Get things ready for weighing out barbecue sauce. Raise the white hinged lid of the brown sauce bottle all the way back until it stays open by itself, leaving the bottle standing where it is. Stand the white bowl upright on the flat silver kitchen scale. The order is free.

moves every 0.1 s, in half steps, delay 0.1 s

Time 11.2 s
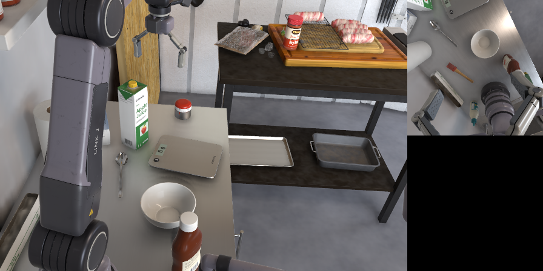C538 R482608452500600500594500466092

hold
R501504496
R503508490
R506516479498504499500
R511528468498506496500
R515540456498506496500
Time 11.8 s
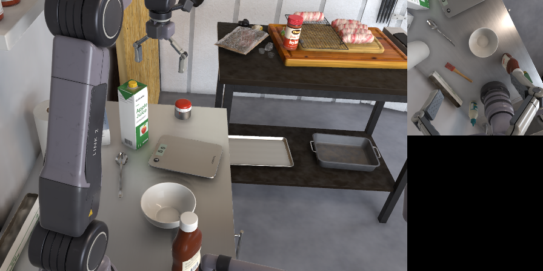C538 R483611449501600500593499464092

R520548444498506496500
R522558432497508495500
R524564424496510492500
R526568421496512492500
R526568421496512492500
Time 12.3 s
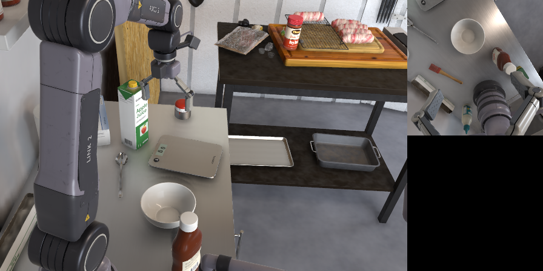C538 R488624434505600497591494458092

R526568421495510493500
R525568419495510493500
R525570422498510493500
R525572428498510493500
R522568438497508495500
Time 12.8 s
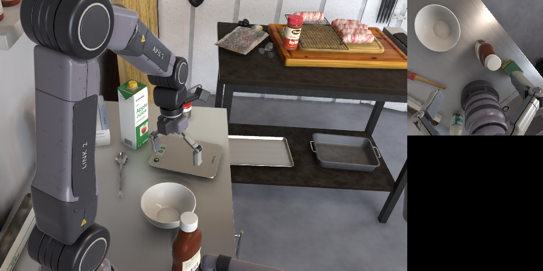C538 R494643412511599493585487449092

R519564451497506495500
R515558463498504496500
R510548475
R507536485498502499500
R505524494
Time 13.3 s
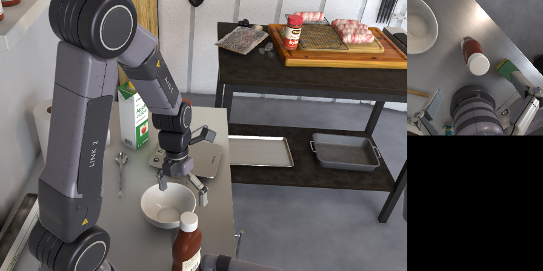C538 R499661400514599491582483445092

R503512500
hold
R500500500
hold
R500500500500500500468
R501502498
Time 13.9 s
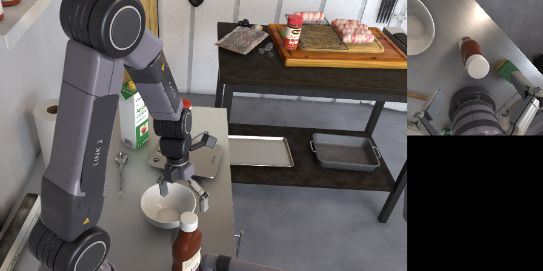C538 R500663399515598490582482445092

R503506500
R504514498500502500500
R507520498
R508526496500504500500
R508528496
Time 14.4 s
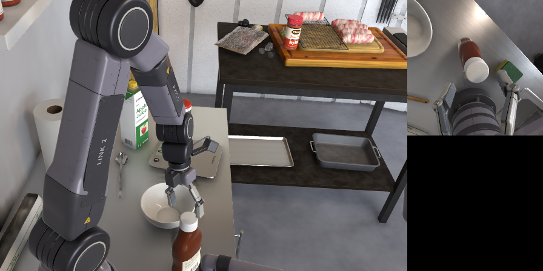C538 R501666399514598490581482444060

R507528498
R504524498
R504516498
R503510500
hold
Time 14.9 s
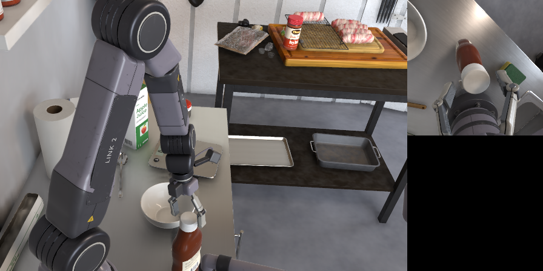C538 R502673398514598490580482443060

R500502500
hold
hold
R500500500500500500474
hold
hold
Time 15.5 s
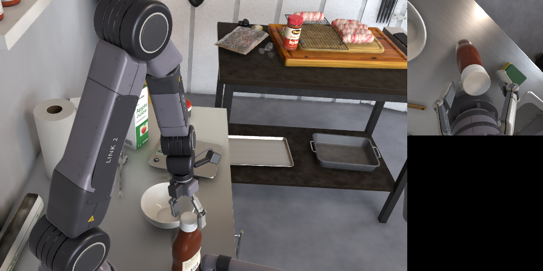C538 R502673398514598490580482443057

hold
hold
hold
hold
R500500500502500504500
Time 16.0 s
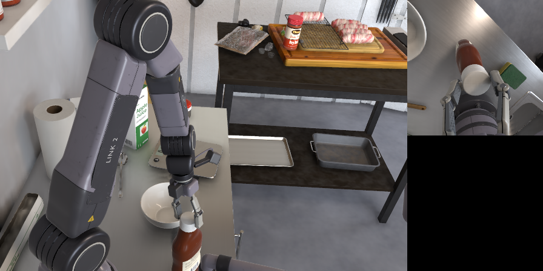C538 R502673398514598490580482443043

R501498498505500507500
R501498498507500511500
R501496498510502516500
R501496498512500517500
R501496498513500519500
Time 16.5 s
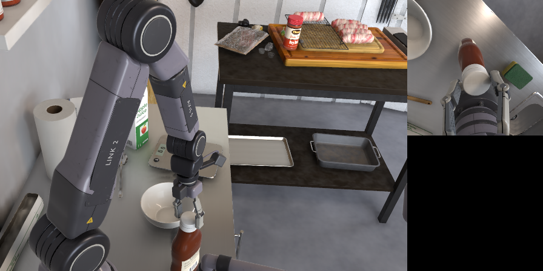C538 R503672398505600496581493442043

R501496498512500517500
R501496498510500516500
R501498498508500512500
R503498500508500509500
hold
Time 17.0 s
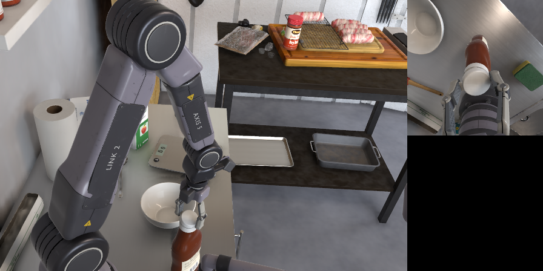C538 R503672398492600506581510442043

hold
hold
R500500500500500500510
R500500500500500500507
hold
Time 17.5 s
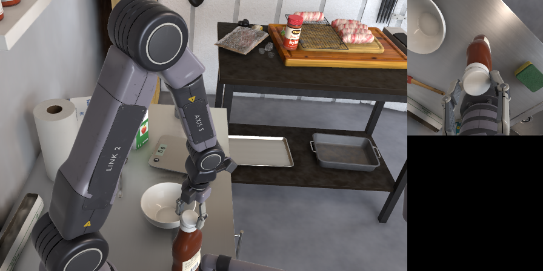C538 R503671398491599507581512442043

hold
hold
R501498498495500493500
R503496497489500486500
R503494497487498481500
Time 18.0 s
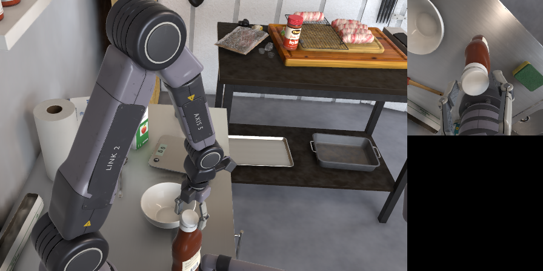C538 R503671397494600504581508442050

R504492498487500481500
R505488497487500481500
R505484497487500481500
R505482497486500479500
R507478495485500477500
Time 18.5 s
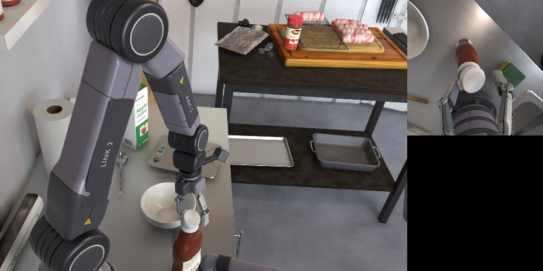C538 R505668397511599492581486443050

R512476492485500480500
R517474488487500481500
R524478483490502484500
R529484480492500488500
R533496478494500492500
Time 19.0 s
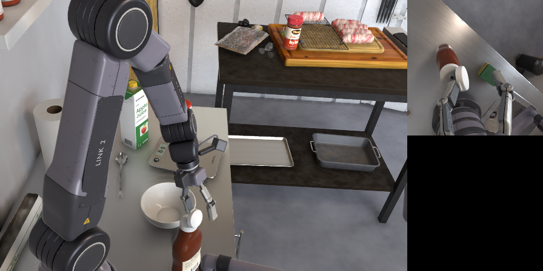C538 R509662393528594480577466445050

R531504478497500495500
R526510480
R524514483
R517514488
R511512493
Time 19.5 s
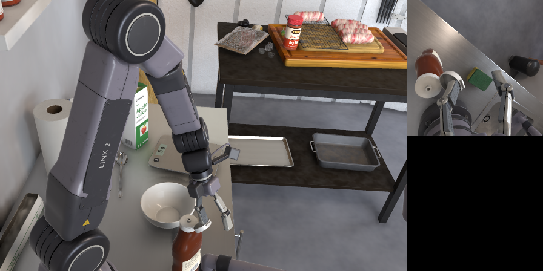C538 R516664388530593478576463446050

R505508497
R504506498
hold
hold
hold
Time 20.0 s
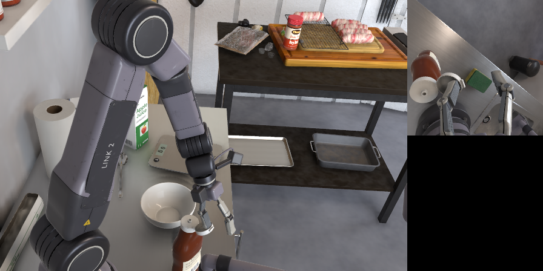C538 R518666387530593478576463446050

R497494500
R495488503
R491478511502498501500
R488470521502496504490
R486472540502492510500
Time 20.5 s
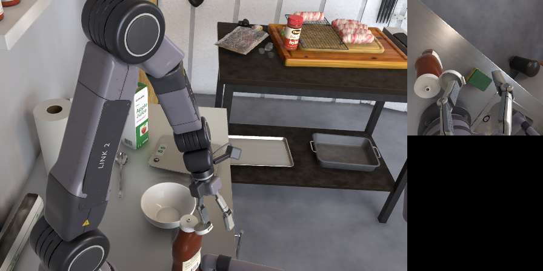C538 R516662389530593479576463447050

R483480561503488515500
R483492581506482521500
R483502594508478525500
R483510600508476528500
R486516600509476530500
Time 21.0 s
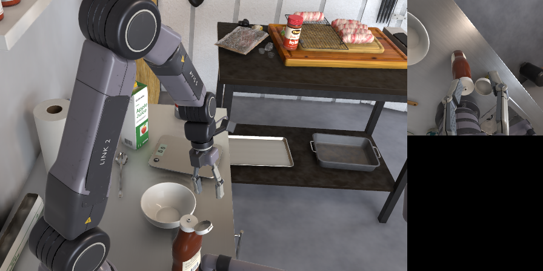C538 R512659409516598487588480458040

R492532589510476532500
R498548578510474532500
R507568565510474532500
R510582554510472532500
R513590547512474530500
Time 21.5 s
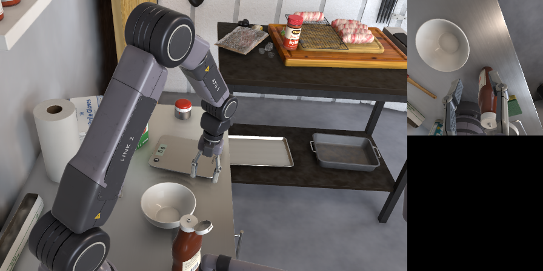C538 R512672430488599497597511479040

R511590543510474529500
R508582535508478525500
R501568527506484518500
R497548516505492509500
R496530507502496504500
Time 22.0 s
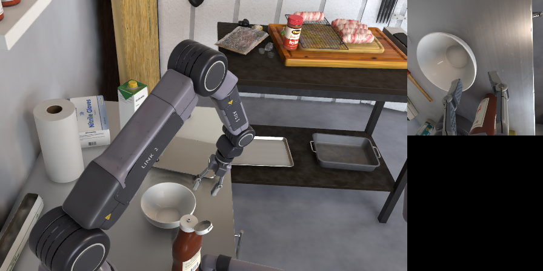C538 R513693440467594500594533499040

R499514502
hold
hold
hold
R497506500500500500492
R493514502
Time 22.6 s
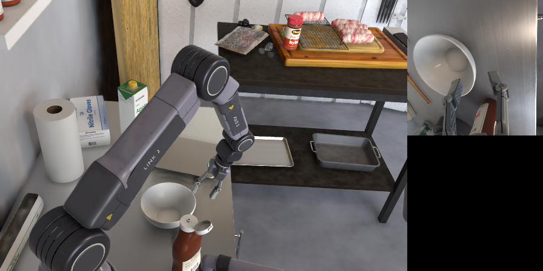C538 R513695440466594500594534501040

R487524503
R483532502
R483540502
R483540502
R486536501
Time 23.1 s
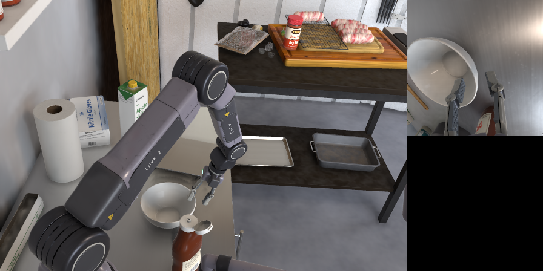C538 R509704441466594500594534501032

R490528500500500500468
R493520499
R496512499
R497506500
hold
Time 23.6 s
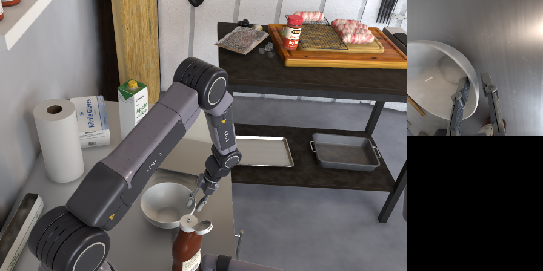C538 R507709441466594500594534501018

hold
hold
R500488500
R500476500
R500462500
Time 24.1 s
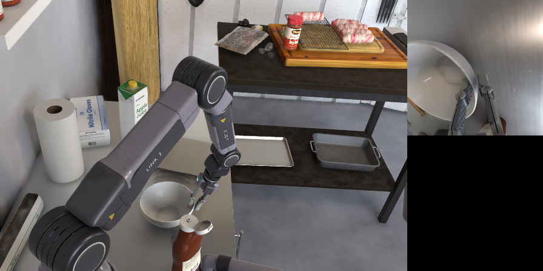C538 R507708441467594500594533501009

R500450500
R500454500
R502468501
R501484498
hold
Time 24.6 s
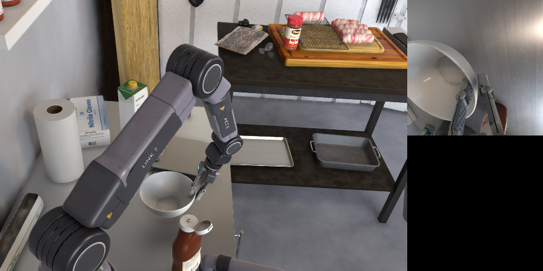C538 R507699441467594500594533501009

R500498500
hold
R500498503500502503500
R501498511500506503500
R504496524500512503500
R509496543500522500500
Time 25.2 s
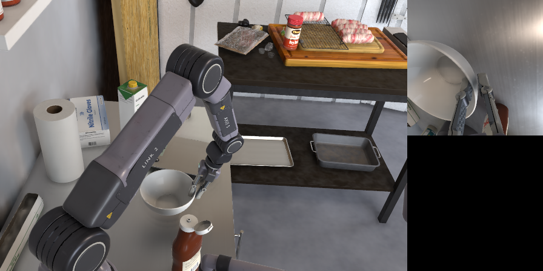C538 R507698443466594501594534498009

R512496564500532500500
R514496581500542503500
R516496591500548503500
R517496596502550501500
R517494596500548500500
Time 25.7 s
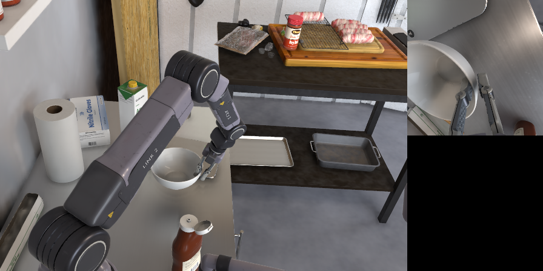C538 R511698462469594512587533465009

R517494596500548500500
R518496592502548501500
R514504578502540501500
R512514561502532501500
R507524539502520501500
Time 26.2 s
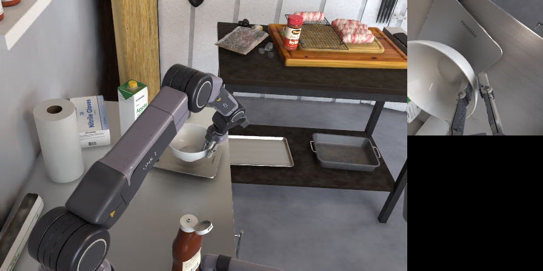C538 R515697484476594523568533434009

R506528521502510501500
R504526508
R500520503
R500512500
R500504500
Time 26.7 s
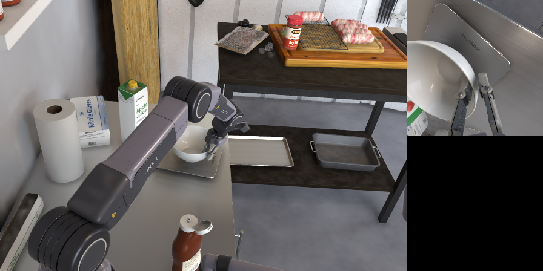C538 R516704490478594525561533428009

hold
hold
R500502500500500500521
hold
hold
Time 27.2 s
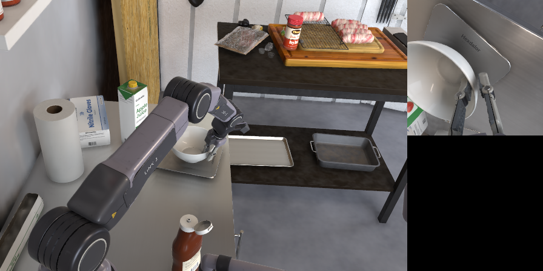C538 R516705490478594525561533428014

hold
hold
hold
R501496498
R504488495
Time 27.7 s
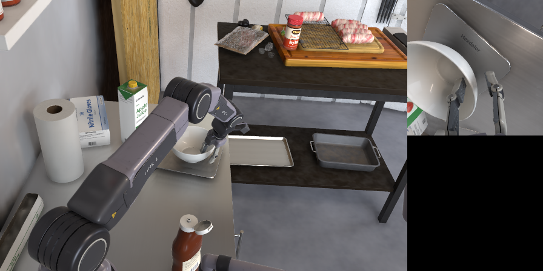C538 R516705490478594525561533428030

R506470492
R509448489
R509434489
R509430492
R506438492
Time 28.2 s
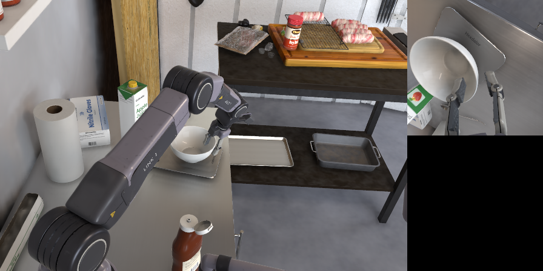C538 R518695487478594525561533428030

R504454495
R501474498
hold
R500498500
hold
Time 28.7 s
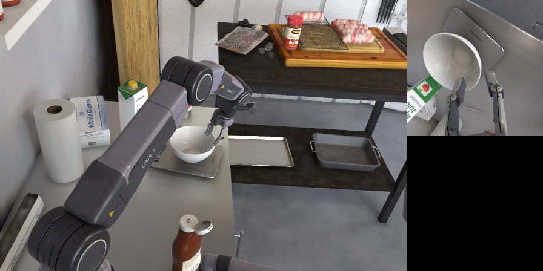C538 R519685486478594525561533428030

hold
hold
hold
hold
hold
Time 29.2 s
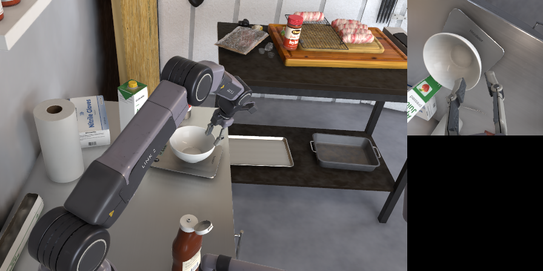C538 R519685486478594525561533428030

hold
hold
hold
hold
hold
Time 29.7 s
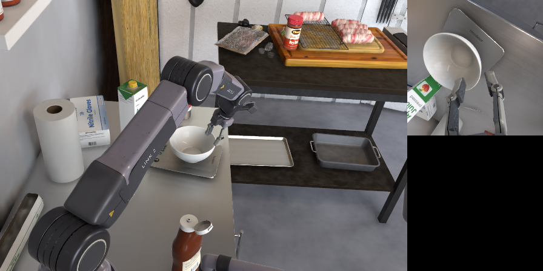C538 R519685486478594525561533428030

done
